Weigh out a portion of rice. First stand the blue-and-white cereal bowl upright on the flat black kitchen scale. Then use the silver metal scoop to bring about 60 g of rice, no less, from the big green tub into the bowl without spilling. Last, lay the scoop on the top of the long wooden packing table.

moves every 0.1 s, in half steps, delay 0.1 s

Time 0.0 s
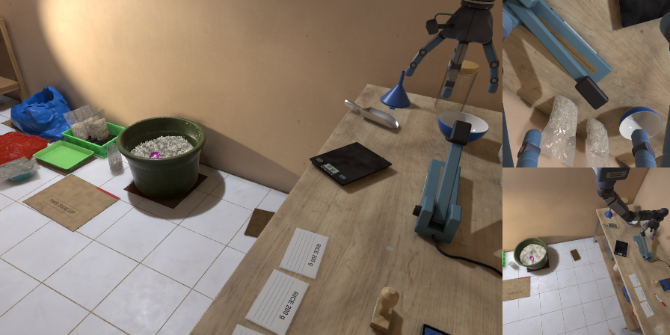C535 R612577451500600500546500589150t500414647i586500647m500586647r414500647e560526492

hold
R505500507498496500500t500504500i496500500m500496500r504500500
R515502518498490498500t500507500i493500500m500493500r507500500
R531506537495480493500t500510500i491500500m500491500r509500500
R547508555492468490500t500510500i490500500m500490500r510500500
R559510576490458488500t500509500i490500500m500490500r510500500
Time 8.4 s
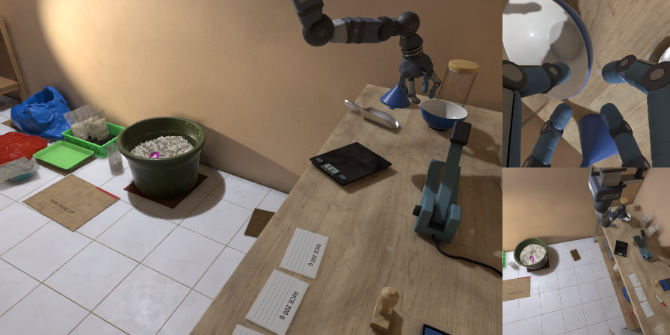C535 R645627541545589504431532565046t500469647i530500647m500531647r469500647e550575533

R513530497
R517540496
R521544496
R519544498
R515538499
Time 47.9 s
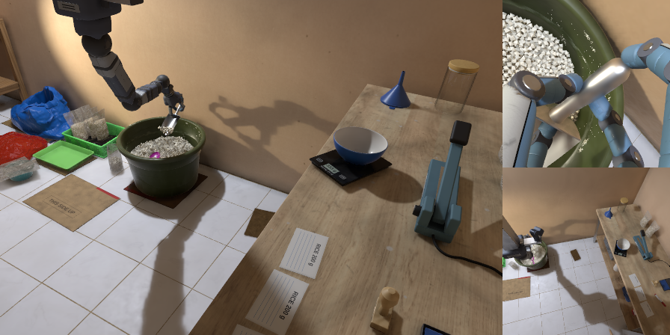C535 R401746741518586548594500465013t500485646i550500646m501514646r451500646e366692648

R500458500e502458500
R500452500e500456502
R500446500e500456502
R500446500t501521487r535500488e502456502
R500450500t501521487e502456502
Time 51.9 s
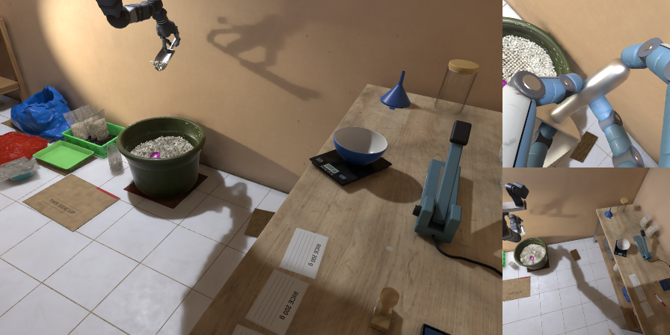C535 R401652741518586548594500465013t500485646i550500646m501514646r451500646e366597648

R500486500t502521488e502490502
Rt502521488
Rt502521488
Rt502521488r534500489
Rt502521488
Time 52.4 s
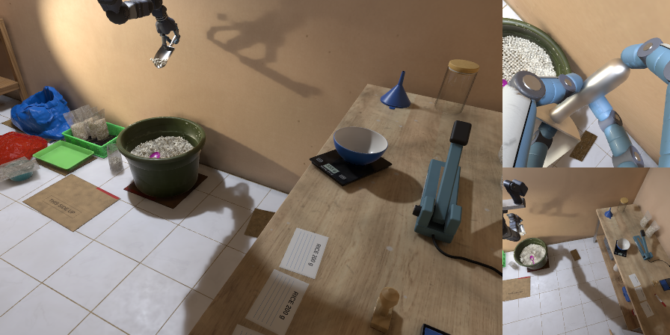C535 R401650741518586548594500465013t500485646i550500646m501514646r451500646e366595648

Rt502521488
Rt502521488
R500490500t502521487e500490500
R500474500t502521487i462500489e500474500
R500464500t502521488r534501489e500464502
R500466500t502521488e500466502
R498480500t502521487e502478502
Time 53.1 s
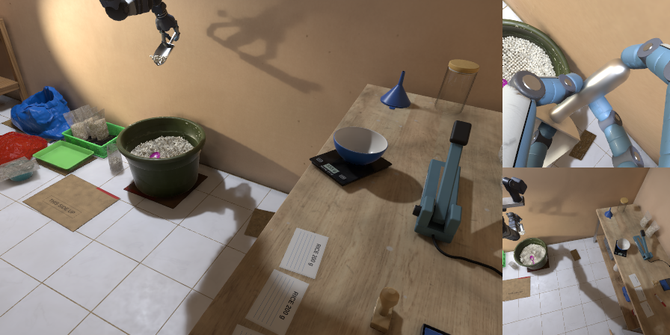C535 R401644741518586548594500465013t500485646i550500646m501514646r451500646e366589648

Rt502521487
Rt502521487
Rt502521488
Rt502521488
Rt502521487
R502498498498500500500t502521487
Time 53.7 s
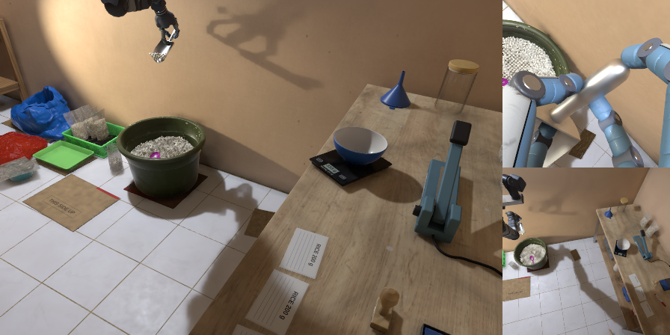C535 R401643741518586548594500465013t500485646i550500646m501514646r451500646e366588648

R507498497498502498500t502521488
R511498496499506496500t502521488
R518498492497508493500t502521487
R525496489496512489500t502521487
R532496486495514485500t502521488
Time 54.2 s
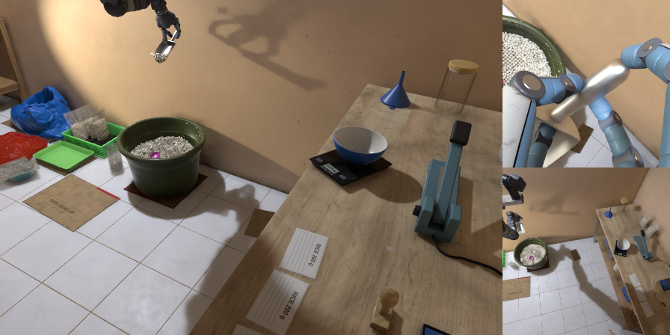C535 R404643739524586546592496461013t500485646i550500646m501514646r451500646e366588648

R532496482495516485500t502521488
R537496481495518485500t502521487
R534496483495516485500t503521487
R530498484495514487500t503521488i461500489
R528498484496512491500t503521488
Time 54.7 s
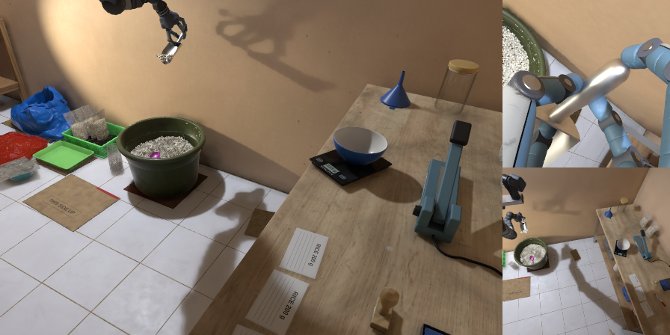C535 R414642734542582538583481448013t500485646i550500646m501514646r451500646e362587652

R527498488497510495500t503521487
R529498490500506502500t503521487
R529498488501504506500t503521487
R534498485501502513500t503521488
R540496486504500517500t503521488
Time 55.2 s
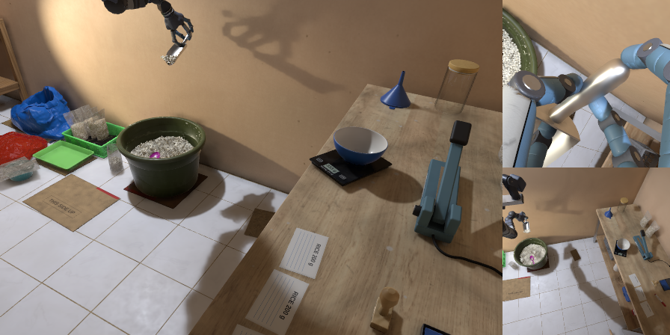C535 R422642730542584535581484443013t500485646i550500646m500514646r451499646e366587652

R549492484504500519500t503521487
R556490479504502519500t503521487
R562484477504506517500t503521487
R571478474501508515500t503521487
R575472473498512510500t503521487i461500488
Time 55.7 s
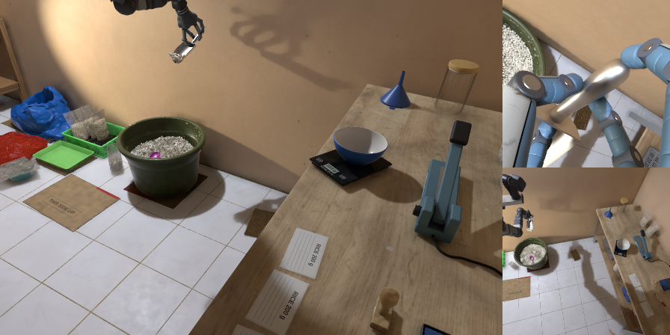C535 R437639725530588537580498440013t500485646i550500646m500514646r451500646e378585648

R582468471496514507500t503521487
R583468467494516507500t503521488
R586466463494518507500t503521488
R584464463494518507500t503521488
R583466459492516507500t503521488
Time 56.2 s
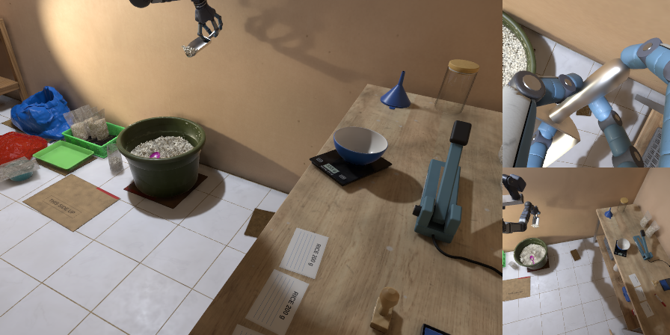C535 R460630715530591529570500428013t500485646i550500646m500514646r451500646e393577651

R581464456493516505500t503521488
R578466451495518505500t503521488
R577468445497518505500t503521487r533501489
R574468440497518505500t503521487
R572470434495518503500t503521487m499469478
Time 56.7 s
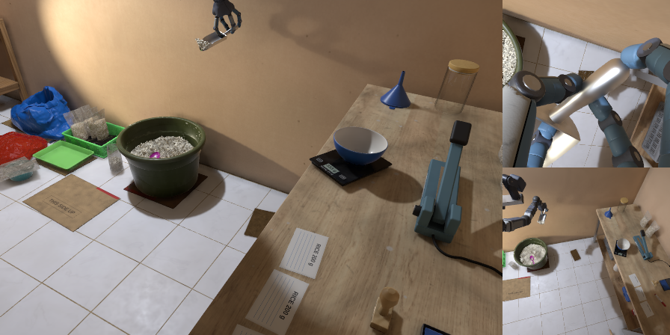C535 R481622701529593521557501418013t500485646i550500646m500514646r451500646e408566650

R567474429498518502500t503521488
R564476422498518502500t503521488i461501489r533500490
R563476416498518502500t503521488
R559474415500518500500t503521487i461501488
R556478410500520500500t503521487
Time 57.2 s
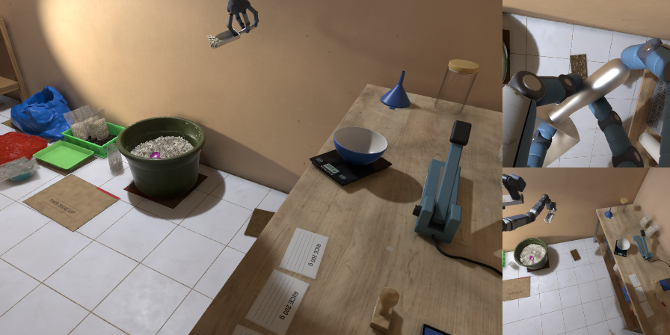C535 R498615680532594515543500409013t500485646i550500646m500514646r450499646e418560642

R552478409500520500500t503521487r533501490
R549476408500518502500t503521487
R546476403498518502500t503521487i461500488
R542476403498520500500t503521488
R537476404500520500500t503521488
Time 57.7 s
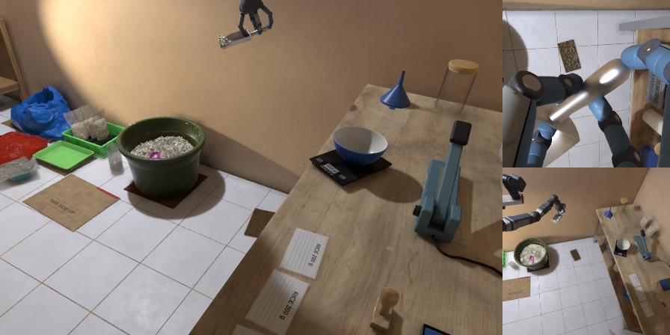C535 R511609654534594509526500403013t500485646i550500646m500514646r450499646e425554632

R534478401500518502500t503521488
R533478403500518502500t503521487r533502490
R529480406500518500500t503521487
R523480415500516500500t503521487
R518484428498512500500t503521488i462500489
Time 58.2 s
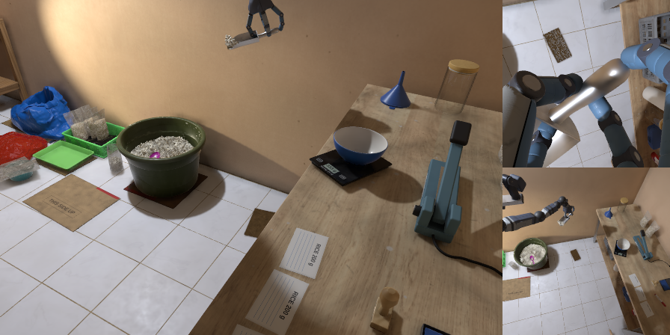C535 R519604629535594503509500400013t500485646i550500646m500514646r450500646e431548620

R513488450498508502500t503521488
R505492466500506502500t503521487r533501490
R504494480t503521487i461500488
Rt503521487
Rt503521488
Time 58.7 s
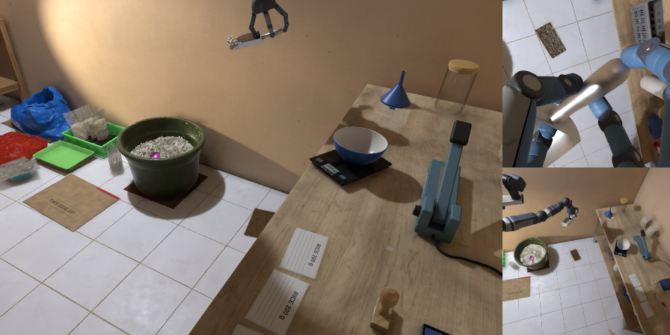C535 R521602620535594501505500400013t500485646i550499646m500514646r450500646e432544616

Rt503521487i462501489
Rt503521487
Rt503521487
Rt503521487i461501488
Rt503521487
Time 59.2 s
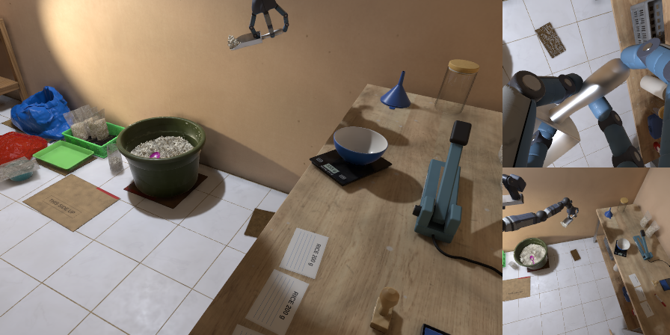C535 R521602620535594501505500400013t500485646i550500646m500514646r450500646e432544617

Rt503521487
Rt503521488i462500489
Rt503521488 B503499500
Rt503521487 B508496500
Rt503521487i461501488 B514492500
R500498498t503521487 B520489500
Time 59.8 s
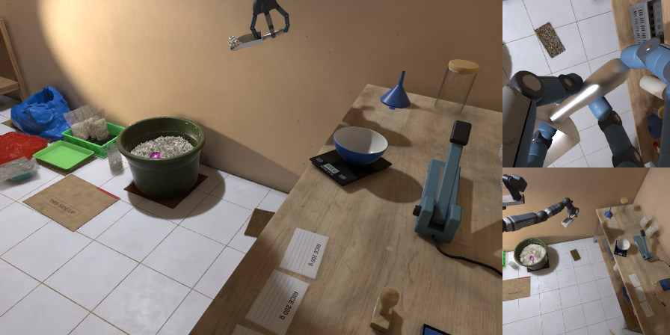C535 R523602618535594501505500400013t500485646i550500646m500514646r450500646e434544614

Rt503521487 B526486500
Rt503521487 B531484500
Rt503521487 B536481500
Rt503521487 B541478500
Rt503521487 B546475500
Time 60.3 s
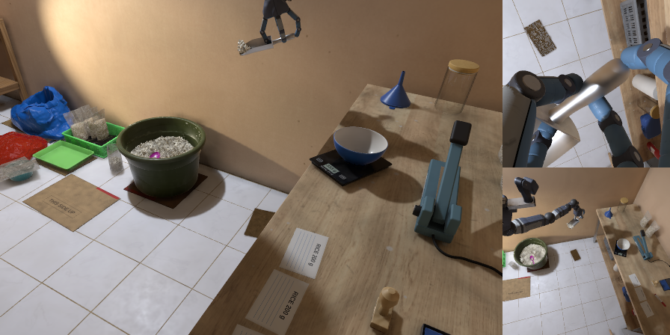C535 R534602601535594501505500400013t500485646i550500646m500514646r450500646e445544597

Rt503521487 B550473500
Rt503521487 B553472500
Rt503521487 B556470500
Rt503521487 B559468499
Rt503521487 B561467499
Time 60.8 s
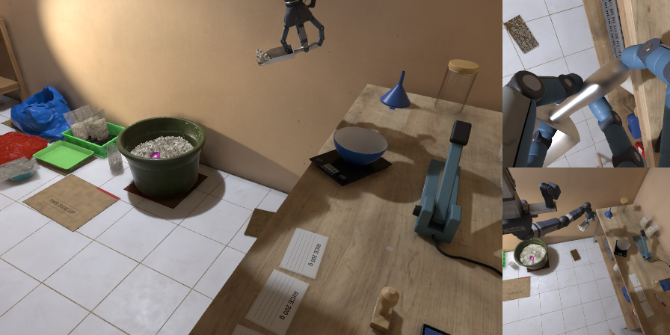C535 R553602574535594501505500400013t500485646i550500646m500514646r450500646e464544570

Rt503521487r532501490 B563466500
Rt503521487 B564466500
Rt503521487 B565465500
Rt503521487i461500488 B565465500
Rt503521487 B564466500
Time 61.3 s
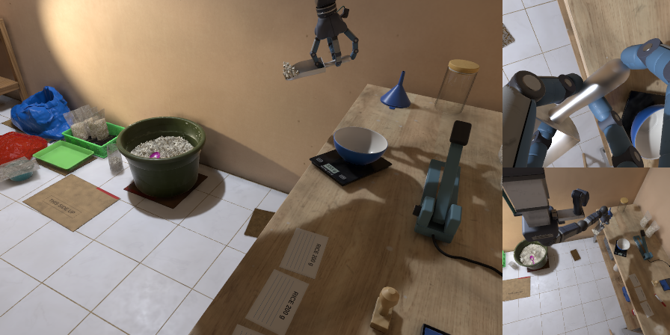C535 R575602541535594501505500400013t500485646i550500646m500514646r450500646e486544537

Rt503521487 B563467500
Rt503521487 B561467500
Rt503521487 B559468500
Rt503521487 B556470500
Rt503521487 B553472500
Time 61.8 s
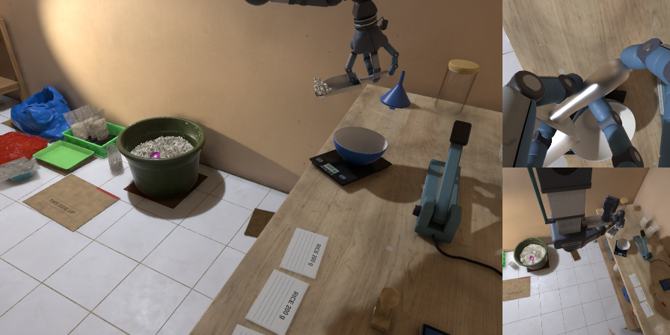C535 R596602510535594501505500400013t500485646i550500646m500514646r450500646e507544507

Rt503521487 B549474500
Rt503521487 B545476500
Rt503521487 B540478500
Rt503521487 B535481499
Rt503521487 B530484499
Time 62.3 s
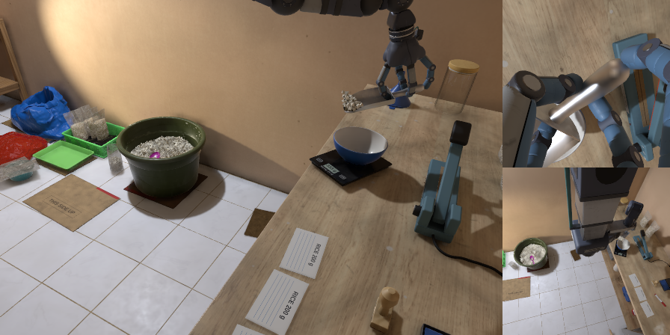C535 R611602488535594501505500400013t500485646i550500646m500514646r450500646e522544485

Rt503521487 B525487500
Rt503521487 B519489501
Rt503521487 B513492500
Rt503521487 B507496500
Rt503521487
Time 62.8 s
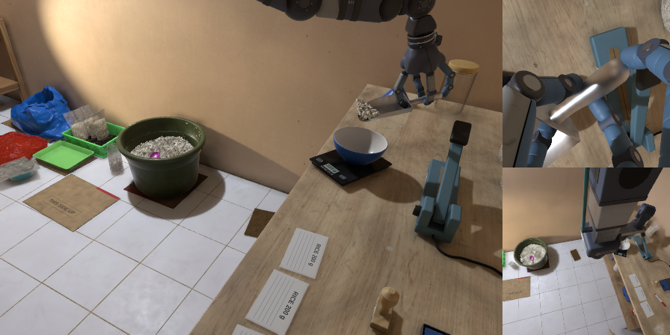C535 R617602479535594501505500400013t500485646i550500646m500514646r450500646e528544476

Rt503521487
Rt503521487
Rt503521487
Rt503521487
Rt503521487
Rt503521487
Rt503521487
Rt503521487
Rt503521487
R500498500500500498500t503521487
R500496498501500494500t503521487
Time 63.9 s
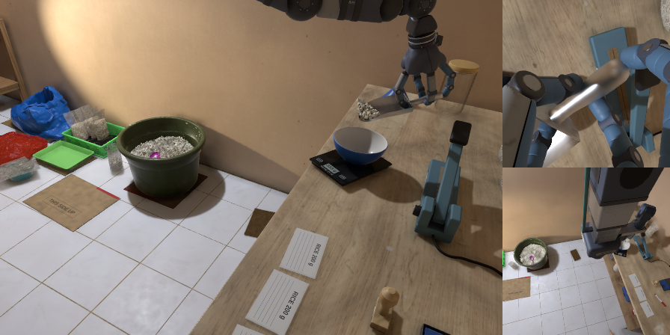C535 R617602479535594501505500400013t500485646i550500646m500514646r450500646e527545476

R497494495501502488500t503521487
R495490493500502480500t503521487
R493488494502502474500t503521487
R492484490501502467500t503521487
R488482491501502466500t503521487
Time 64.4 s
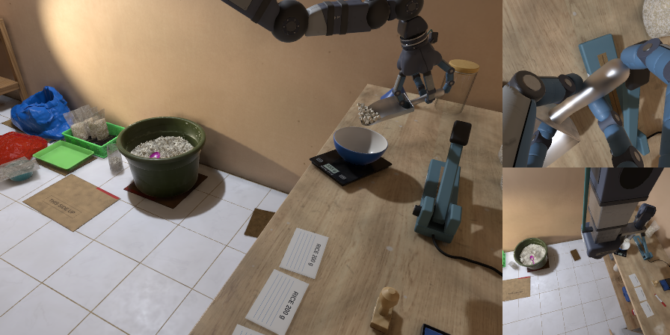C535 R616599478551586502503500400013t500485646i550500646m500514646r450500646e517563475

R481480494502500464500t503521487
R479478495502500464500t503521487
R472478498502500464500t503521487
R467478501500500463500t503521487
R462480498500500463500t503521488r532501491
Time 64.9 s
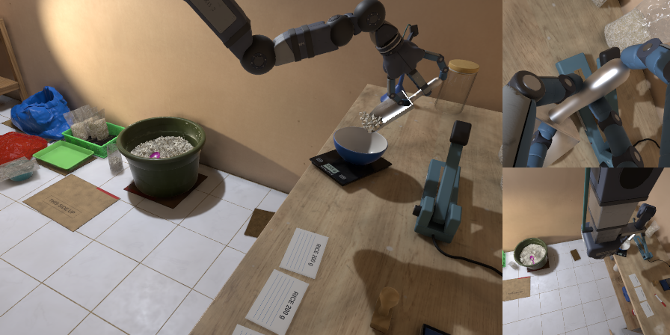C535 R611593477577564502503500400013t500485646i550500646m500514646r450500646e499581474

R459482499502500464500t503521488
R458484497502500464500t503521487
R457486499501500466500t503521487
R457490499501500466500t503521487
R459492499501500467500t503521487
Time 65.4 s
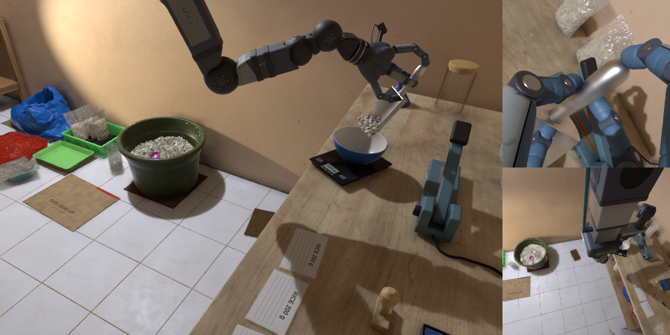C535 R601589477593538503503500400013t500485646i550500646m500514646r450500646e481591473

R462496498501500469500t503521487
R466498499500500471500t503521487
R466502499502500474500t503521487m500469478
R465502501501500476500t503521487
R466502499501500476500t503521487
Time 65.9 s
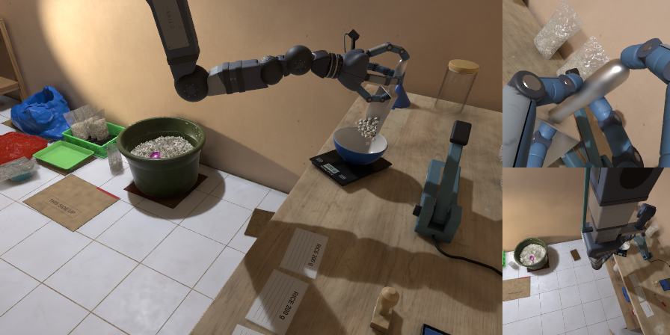C535 R591587476599511503503500400013t500485646i550500646m500514646r450500646e463596473

R466502499499500475500t503521487
R466504499500500473500t503521487
R466506499502500474500t503521487
R466508499501500476500t503521487
R466508499501500476500t503521487
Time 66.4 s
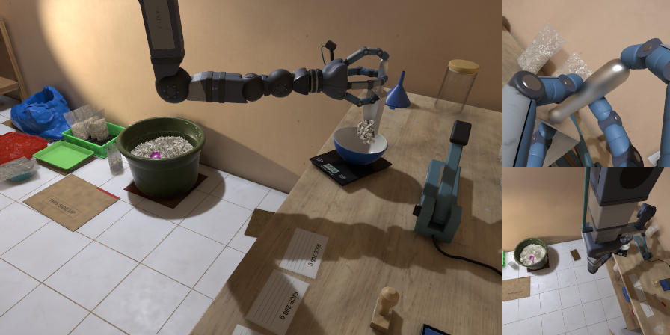C535 R580588476599486503503500400013t500485646i550500646m500514646r450500646e450597473

R467510499502500474500t503521487
R467512499502500474500t503521487
R466510499500500473500t503521487
R464512498500502473500t503521487
R463516500502500472500t503521487
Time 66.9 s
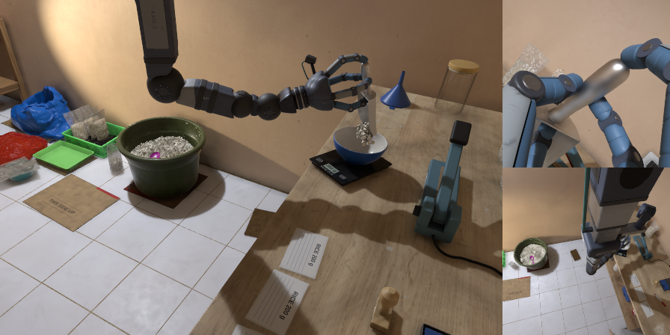C535 R572590476594465503503500400013t500485646i550500646m500514646r450500646e448597473

R463518500502500472500t503521487
R464520498501500469500t503521487r531501491
R464522498501500467500t503521487
R466524497501500467500t503521487
R469524499500500471500t503521487
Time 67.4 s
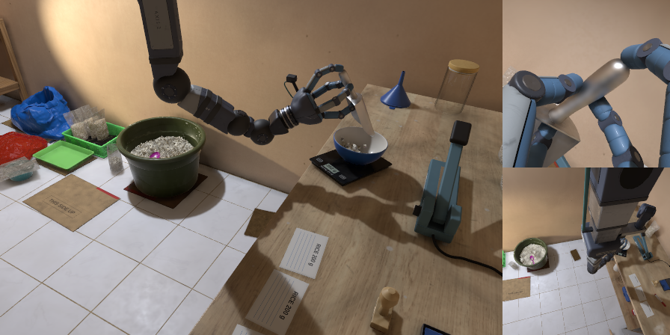C535 R560595476579439502503500400013t500485646i550500646m500514646r450500646e456596473

R475518501501500478500t503521487
R484512501499500484500t503521487
R492506498500500490500t503521487
R498500500t503521487
Rt503521487
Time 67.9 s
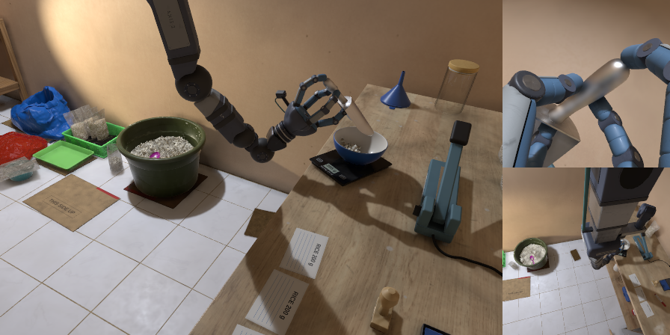C535 R555599475569428502503500400013t500485646i550500646m500514646r450500646e466595473

Rt503521487
Rt503521487
Rt503521487
Rt503521487
Rt503521487
R502496498500502502500t503521487
R508490493500502508500t503521487
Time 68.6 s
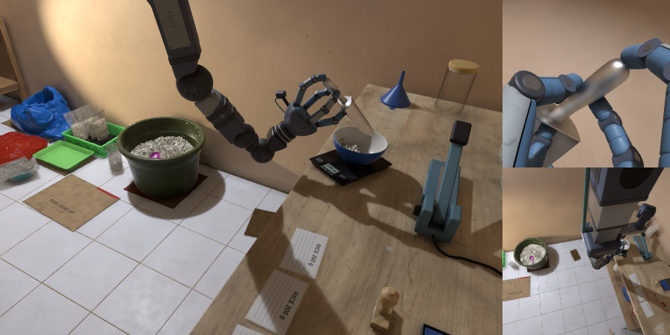C535 R555599475569428502503500400013t500485646i550500646m500514646r450500646e465595473

R513480486501502516500t503521487
R519468480500506529500t503521487
R524456473500508539500t503521487
R528446463502510547500t503521487
R534444456501510551500t503521487
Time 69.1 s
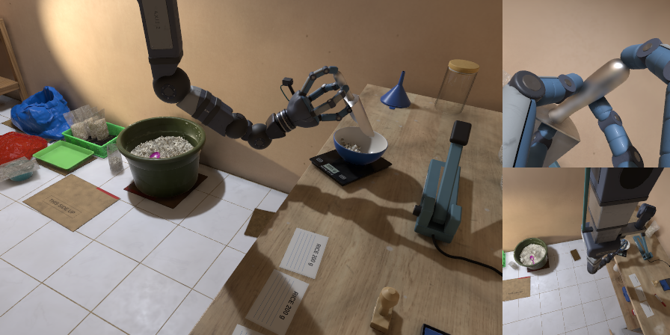C535 R560591470585447498498500400013t500485646i550500646m500514646r450500646e444597473

R538452449503512552500t503521487
R539466441505514552500t503521487
R540482431507516553500t503521487
R539494423507518553500t503521487
R539500416509518553500t503521487
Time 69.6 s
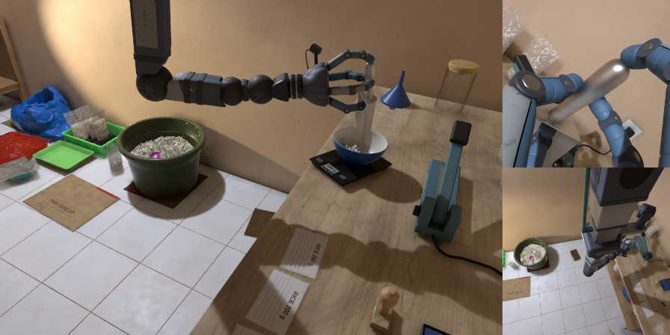C535 R571584454599493485485500401013t500485646i550500646m500514646r450500646e445597473

R537506414511518552500t503521487
R532516411512518550500t503521487
R526528409514518550500t503521487
R516548409516518549500t503521487
R507564410516518547500t503521487
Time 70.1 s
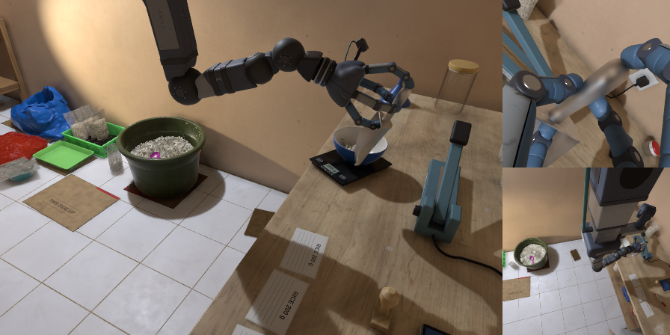C535 R579589430588539472469500405013t500485646i550500646m500514646r450500646e469594466

R499578410517518545500t503521487
R498580416517516543500t503521487
R494580431518514541500t503521487
R493578449516510538500t503521487
R489574473517506536500t503521487
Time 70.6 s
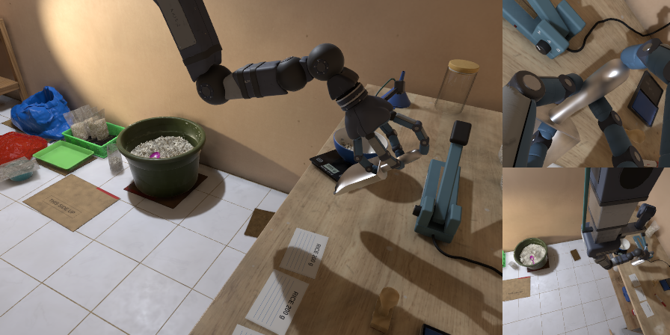C535 R578611409561574470456500410013t500485646i550500646m500514646r450500646e484587455

R490570490517504534500t503521487
R492568500516502532500t503521487
R493564503516500530500t503521487
R491558504514500528500t503521487
R489550504511500523500t503521487
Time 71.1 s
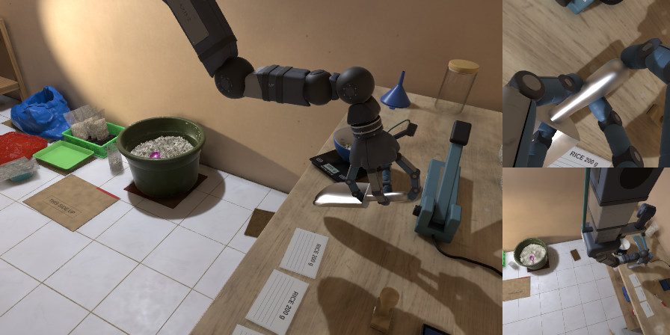C535 R575631407535592482454500411013t500485646i550500646m500514646r450500646e495580449

R488542510510500521500t503521487
R486536507508500518500t503521487
R487532505509500516500t503521487
R486532507509500514500t503521487
R489530504507500514500t503521487
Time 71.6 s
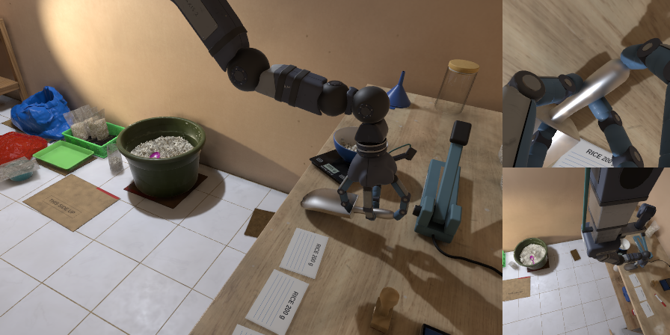C535 R571641409520597489454500411013t500485646i550500646m500514646r450500646e500575447

R493526505506500511500t503521487
R497520503504500509500t503521487
R495516503505500507500t503521487
R498510502t503521487
R498506500502500502500t503521487i462501488
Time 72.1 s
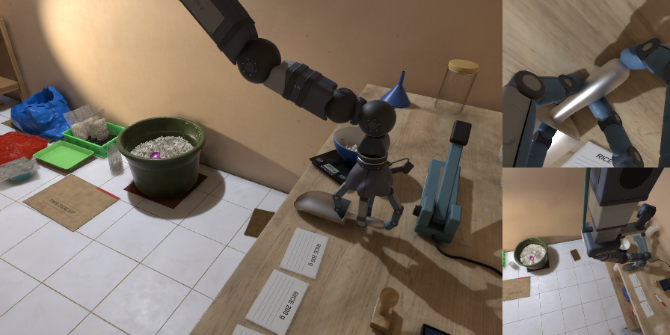C535 R569648410510599495454500411013t500485646i550500646m500514646r450500646e505569443

Rt503521487
R500502500t503521487
Rt503521487
Rt503521487
Rt502514493i474500495m500478488r521500496
Rt500503499i494500500m500494498r505500500
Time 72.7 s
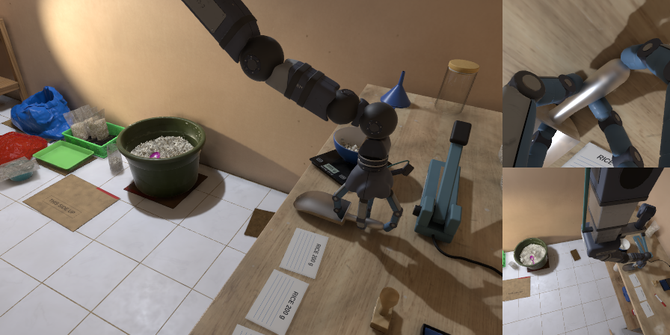C535 R569648410509599495454500411013t500485646i550500646m500514646r450500646e506568443

Rt500499500i500500501m500500499r500500501
Ri500500499m500500499r499500500
Rt500500499i500500499m500500499
Rt500499500m500500499r499500500
Rt500497500i503500500m500503500r497500500
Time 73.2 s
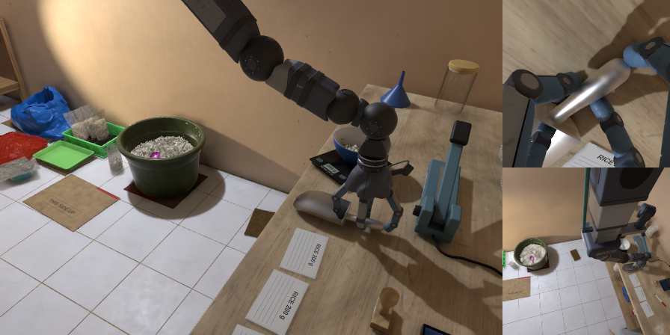C535 R569648410509599495454500411018t500483646i553500646m501516647r449500646e506568443

Rt500489500i507500501m500510500r492500501
Rt500482500i511500501m499518500r487500501
Rt500479500i511500500m499521500r481500500
Rt500481500i510500500m500522500r478500499
Rt500485500i510500500m500519500r476500498
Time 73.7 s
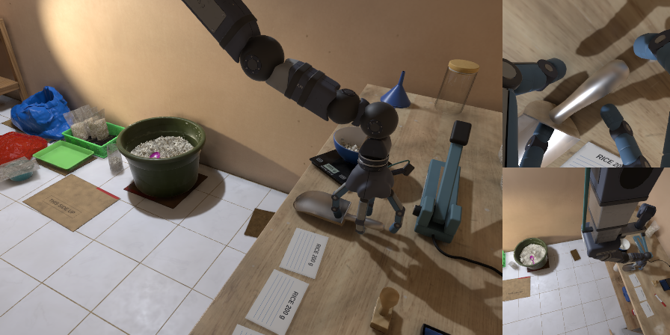C535 R569648410509599495454500411063t500459647i566500647m500538647r434501646e506568443

Rt500488500i510500500m500515500r478499497
Ri506500500r484499497
Ri502500500
Ri499500500r498499500
Ri498500500r507500502
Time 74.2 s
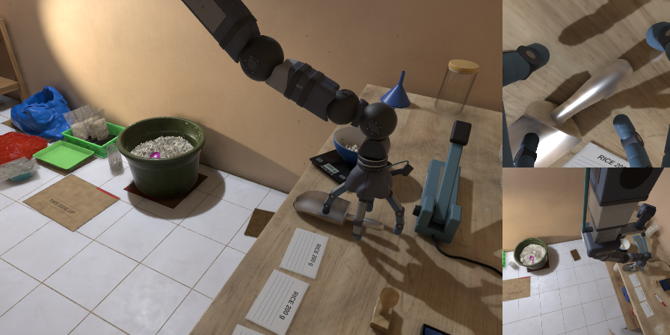C535 R569649410509599495454500411089t500447647i574500647m500553647r411500643e506568443

Ri497500500r512500503
Ri497500500r514500503
Ri497500500r513500503
Ri497500500r512499503
Ri497500500r511499502
Ri497500500r510499502
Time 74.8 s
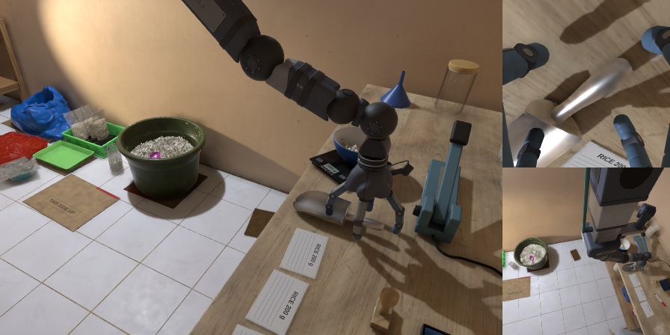C535 R568648410509600495454500411090t500447647i569500647m500553647r422500646e506568443

Ri497500500r509499502
Ri497500500
Ri497500500
Ri497500500
Ri497500500
Ri497500500r505499502
Ri497500500
Ri496500500r503499501
hold
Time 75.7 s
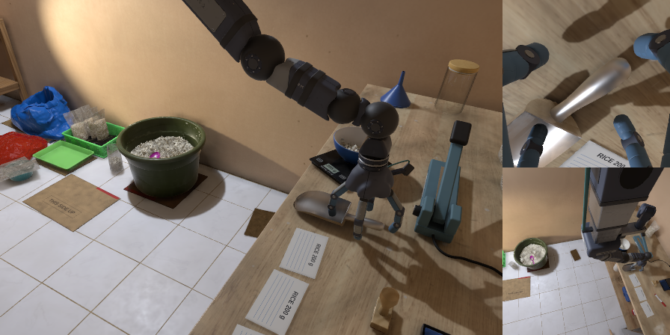C535 R569648410508600496454500411090t500447647i561500647m500553647r428500647e506567443

Ri497500500r501499501
Ri497500500
Ri497500500r500499500
Ri496500500r500499500
Rr499499500
Ri497500500r498499500
Ri497500500
Rr498499500
Rr497499499
hold
Rr496499499
hold
